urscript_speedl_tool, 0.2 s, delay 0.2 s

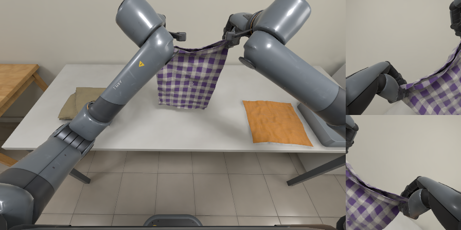R 187 251 509, -3 90 42, -6 -43 90, 0, tips 17 40 122, 24 56 124, 6 56 123, -13 52 121. L -43 253 512, 1 91 42, -6 42 -91, 0, tips 15 -37 124, 24 -50 125, 6 -51 126, -13 -48 121. Base. Head 0 52. Camera 1464, 0 78 62, 100 0 0

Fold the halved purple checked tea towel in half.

speedl(in_tool([0.000, 0.000, 0.000, 0.00, 0.00, 0.00]), a=5) # right
rq_move(255) # right
set_thumb([0.000, 0.000, 0.000]) # right
set_index([0.000, 0.000, 0.000]) # right
set_middle([0.000, 0.000, 0.000]) # right
set_ring([0.000, 0.000, 0.000]) # right
speedl(in_tool([-0.002, 0.000, 0.000, 0.00, 0.00, 0.00]), a=5) # left
rq_move(255) # left
set_thumb([0.000, 0.000, 0.000]) # left
set_index([0.000, 0.000, 0.000]) # left
set_middle([0.000, 0.000, 0.000]) # left
set_ring([0.000, 0.000, 0.000]) # left
set_base([0.000, 0.000, 0.00])
set_head([0.00, 0.00])
